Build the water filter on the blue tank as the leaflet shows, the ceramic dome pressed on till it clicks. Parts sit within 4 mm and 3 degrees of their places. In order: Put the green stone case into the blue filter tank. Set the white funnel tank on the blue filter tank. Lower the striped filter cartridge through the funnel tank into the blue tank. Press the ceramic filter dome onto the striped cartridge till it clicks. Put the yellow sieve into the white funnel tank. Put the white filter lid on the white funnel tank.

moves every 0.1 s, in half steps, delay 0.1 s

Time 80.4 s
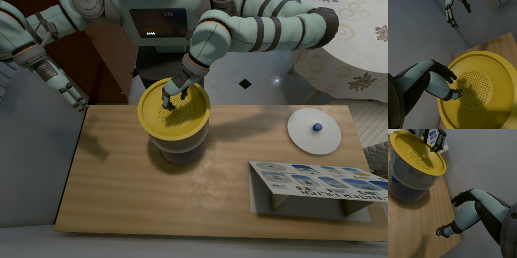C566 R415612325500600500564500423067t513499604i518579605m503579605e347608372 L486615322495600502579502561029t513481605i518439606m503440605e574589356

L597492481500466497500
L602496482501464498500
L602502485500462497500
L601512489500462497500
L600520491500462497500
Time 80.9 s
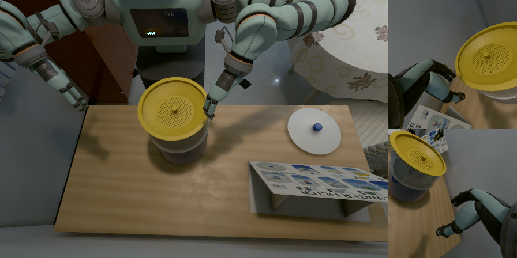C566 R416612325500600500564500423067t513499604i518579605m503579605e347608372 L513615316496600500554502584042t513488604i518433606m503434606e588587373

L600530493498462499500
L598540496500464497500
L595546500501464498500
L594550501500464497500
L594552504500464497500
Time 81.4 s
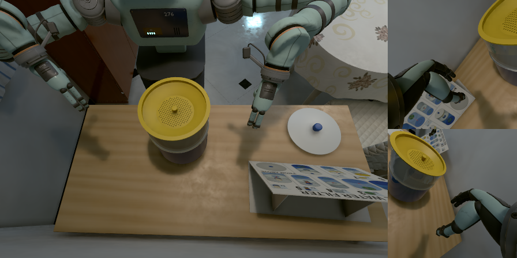C566 R416612325500600500564500423067t513499604i518579605m503579605e347608372 L541626314497600500522501598042t513488604i518433606m503434606e596586392

L592550507500466497500
L592552510501466498500
L592552513501464498500
L593550516500464497500
L591550517500466497500
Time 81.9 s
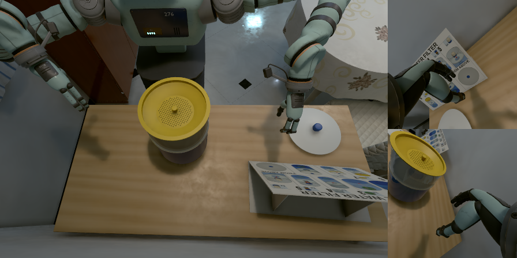C566 R416612325500600500564500423067t513499604i518579605m503579605e347608372 L567641316498600499488500599042t513488604i518433606m503434606e598584405

L589552520501466498500
L589552523501464498500
L590550526500464497500
L591550527500466497500
L591552530501466498500
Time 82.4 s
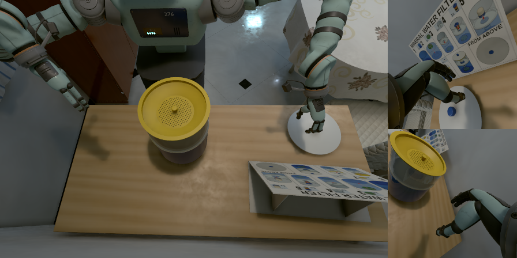C566 R416612325500600500564500423067t513499604i518579605m503579605e347608372 L592657322499600499456500590042t513488604i518433606m503434606e598582410

L587550532501466498500
L585548532501466498500
L581546534501468498500
L564540529500474497500
L541528520498484499500
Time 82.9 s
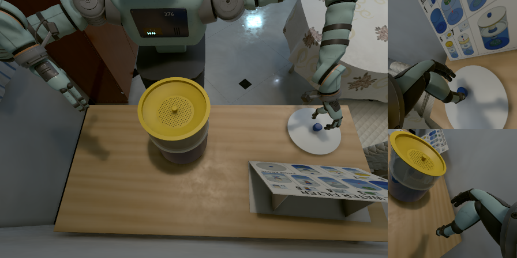C566 R416612325500600500564500423067t513499604i518579605m503579605e347608372 L616671330500600500431499572042t513488604i518433606m503434606e598584409

L521516512500492500500
L508506506501496498500
hold
hold
hold
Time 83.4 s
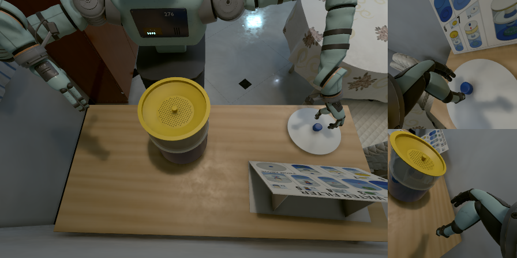C566 R416612325500600500564500423067t513499604i518579605m503579605e347608372 L620675332500600500427500568042t513488604i518433606m503434606e599586408

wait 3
L496496502
hold
L499496502
hold
L499500502
L499512502
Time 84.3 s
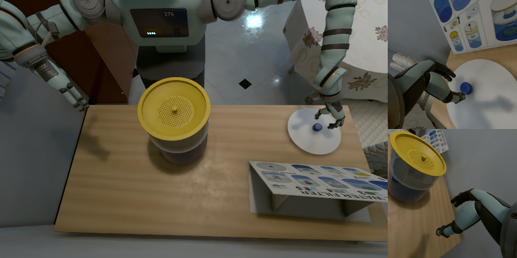C566 R416612325500600500564500423067t513499604i518579605m503579605e347608372 L620675332500600500427500568042t513488604i518433606m503434606e599586408

L500524500497500500500
L500532500
L499534502t500497500i500503500m501504500
L499530502t500494500i500505500m501506500
L499524502i500505500m500506500
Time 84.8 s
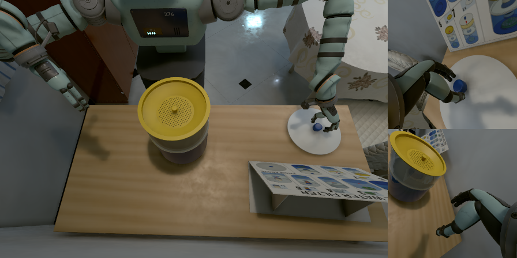C566 R416612325500600500564500423067t513499604i518579605m503579605e347608372 L620683331500600499427500568039t513487604i518434606m503436606e600590405

L497514503t500495500i500507500m500506500
Lt500496500i500507500m500506500
Lt500496500i500507500m500506500
Lt500499499i500503499m500501499
Lt501491498i500506498m500502498
Lt501483496i500510497m500505498
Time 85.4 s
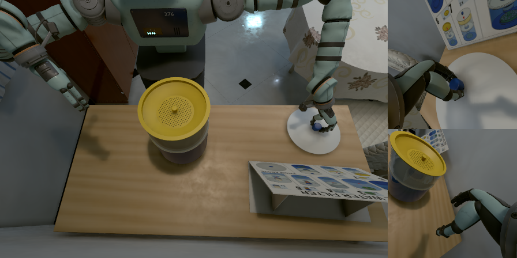C566 R416612325500600500564500423067t513499604i518579605m503579605e347608372 L620686332500600499427500568027t513483605i518443606m503443606e600592403

Lt502478494i499513496m500507498
Lt502480494
Lt502479494i499514496m500507498
hold
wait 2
L499472502
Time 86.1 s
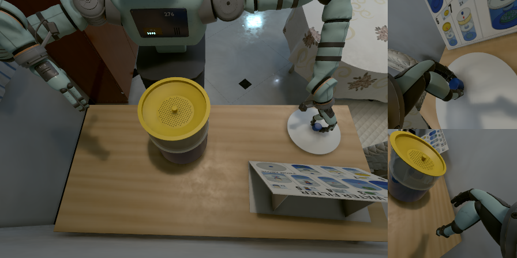C566 R416612325500600500564500423067t513499604i518579605m503579605e347608372 L620686331500600499427500568024t513480604i518443605m503444605e600592403

L494448501500502500500
L478436495500508500500
L460432486500514500500
L441428478500522500500
L428428475500526500500
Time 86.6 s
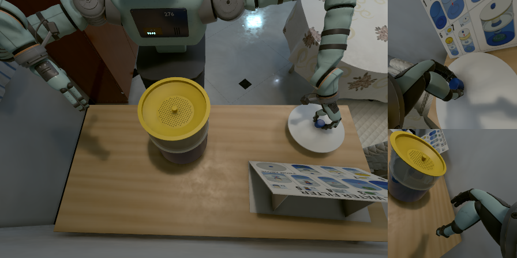C566 R416612325500600500564500423067t513499604i518579605m503579605e347608372 L616674330500600499431501572024t513480604i518443605m503444605e599586407

L423428474500530500500
L420428475502530501500
L419428476502530501500
L421428477500530500500
L419428479499530502500
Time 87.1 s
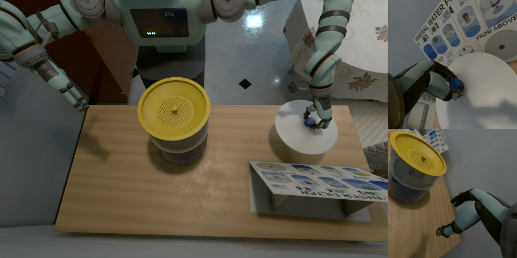C566 R416612325500600500564500423067t513499604i518579605m503579605e347608372 L593653322500600500455500589024t513480604i518443605m503444606e597581411

L418426480499530502500
L419426483500532500500
L419428486500532500500t501480494m501507497
L418428488499530502500
L418428488500530503500
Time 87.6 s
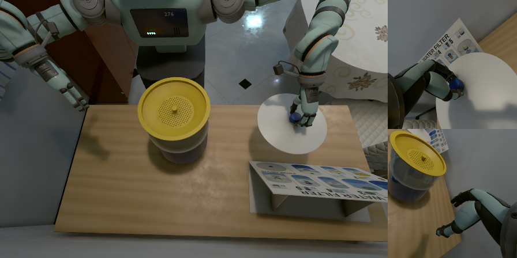C566 R416612325500600500564500423067t513499604i518579605m503579605e347608372 L573636317501600500480500598024t513480604i518443605m503444605e597581409

L418428490502530501500
L418428493500530500500
L417430495499532502500
L413432497499532502500e489508437
L410440500500532500500
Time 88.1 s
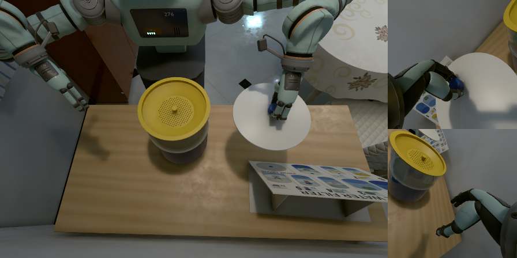C566 R416612325500600500564500423067t513499604i518579605m503579605e347608372 L548615315500600500512500599024t513480604i518443605m503444605e597585397

L406452502500534500500
L405466503500536500500
L403476506500536500500
L400486509500538503500
L399494514500538503500
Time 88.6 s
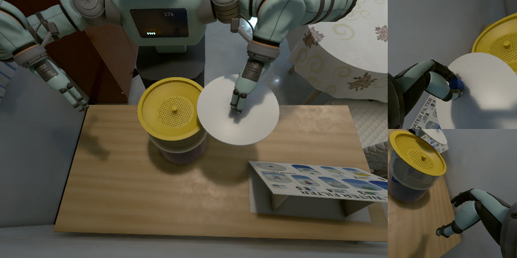C566 R416612324500600500564500423067t513499604i518579605m503579605e347608372 L522606315501600500544500590024t513480604i518443605m503444605e590586378

L399496517500536500500
L401496518500536500500
L400498519499536502500
L403498522500536503500
L416496522500532503500
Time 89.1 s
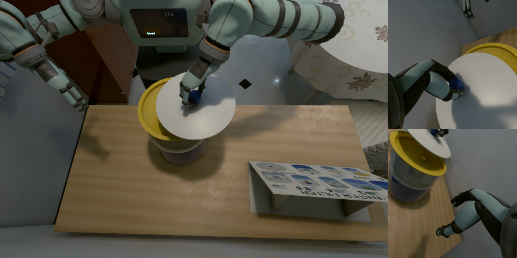C566 R416612325500600500564500423067t513499604i518579605m503579605e347608372 L494606320501600500573499569024t513480604i518443605m503444605e578588360

L432500520499526502500
L459508513499516502500
L484514507
L496510505500502500500
hold
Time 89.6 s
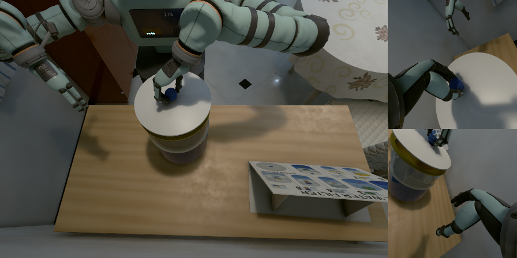C566 R415612325500600500564500423067t513499604i518579605m503579605e347608372 L481608323500600500583500556024t513480604i518443605m503444605e568590351

hold
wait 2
L503498503
hold
L503498503
hold
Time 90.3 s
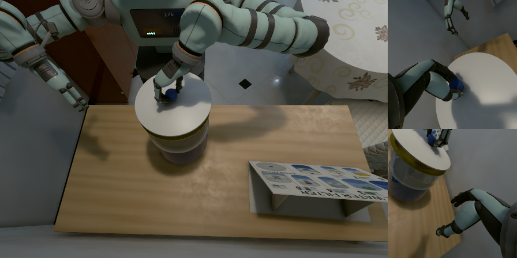C566 R415612325500600500564500423067t513499604i518579605m503579605e347608372 L481609323500600500583500555024t513480604i518443605m503444605e568590351

hold
L499508504502500501500
L498520506
L499522504
L500520503
L500518503
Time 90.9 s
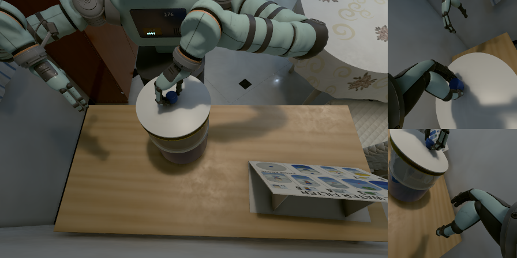C566 R415612325500600500564500423067t513499604i518579605m503579605e347608372 L481613323500600501583500555024t513480604i518443605m503444605e569593351

L500514503
L502508501
hold
hold
Lt501484496i500511497m500505499
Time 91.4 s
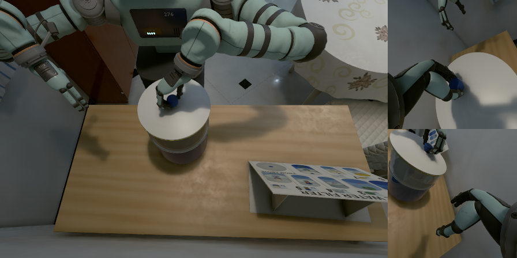C566 R415612325500600500564500423067t513499604i518579605m503579605e347608372 L481616323500600501583500555024t513480604i518443605m503444605e569595351

Lt500495499i500504499m500502499
Lt500501500i500499500m500499500
Lt500501500m500499500
Lt500501500i500498500m500498500
Lt500502500i500498500m500497500
Lt500505500i500493500m500493500
L500498503t500505500
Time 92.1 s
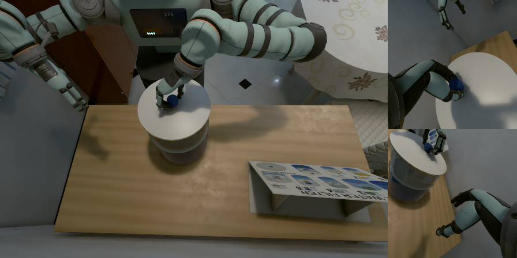C566 R416612325500600500564500423067t513499604i518579605m503579605e347608372 L481617323500600501583500555031t513484604i518440606m503441605e569595351

Lt500502500
Li500499500
L502494504
L502474504
L502452501
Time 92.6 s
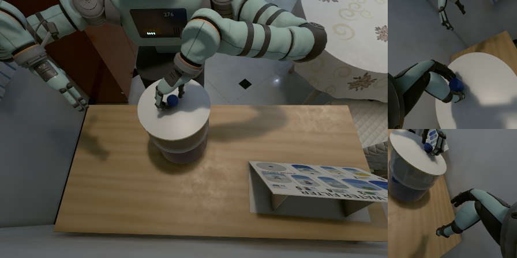C566 R416612325500600500564500423067t513499604i518579605m503579605e347608372 L481616323500600501583500555039t512487604i518435606m503435605e569595351

L508442499
L522442498
L550452489
L575460480
L590464477
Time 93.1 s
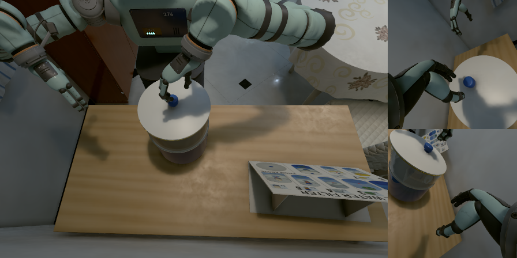C566 R415612325501600500564500423067t513499604i518579605m503579605e347608372 L488602321500600501583500555039t512487604i518435606m503435605e571588354

L596468477
L594470476
L586472476498500499500
L565478483
L544484489
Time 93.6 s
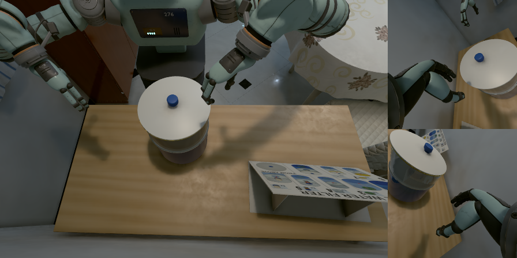C566 R416612325500600500564500423067t513499604i518579605m503579605e347608372 L513595314499600500583501555039t512487604i518435606m503435605e582588364

L524490496
L507496501
hold
L499498502
hold
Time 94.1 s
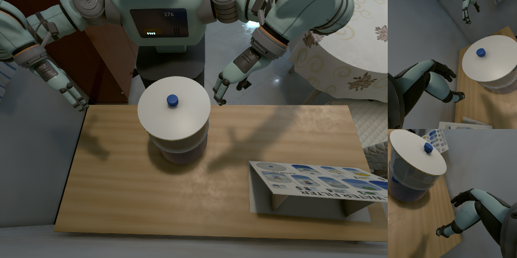C566 R416612325500600500564500423067t513499604i518579605m503579605e347608372 L517593313500600500583500555039t512487604i518435606m503435605e583587366

hold
hold
hold
hold
hold
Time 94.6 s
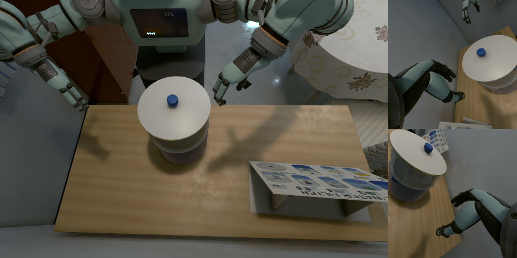C566 R416612325500600500564500423067t513499604i518579605m503579605e347608372 L517593312500600500583500555039t512487604i518435606m503435605e583587366

done
